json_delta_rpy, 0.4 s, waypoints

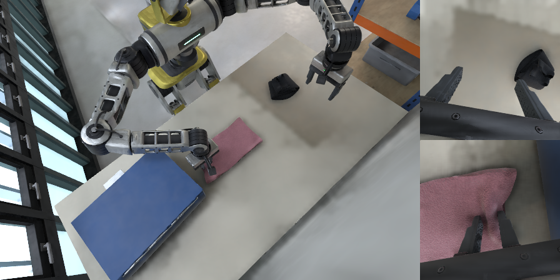R 419 -226 18, 1 -1 -100, -1 -100 1, 25. L 529 221 181, -1 0 -100, -100 -1 1, 85. Base. Camera 724 -338 883, -39 19 -90, 63 77 -11

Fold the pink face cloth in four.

{"right": {"position": {"x": -1.4, "y": 11.0, "z": -5.1}, "rotation": {"roll": 0.1, "pitch": 0.4, "yaw": -0.1}, "grip": 0.08}, "left": {"position": {"x": 0.6, "y": -0.1, "z": -0.1}}, "base": {"forward": 0.0, "left": 0.1, "turn_left": 0.0}}
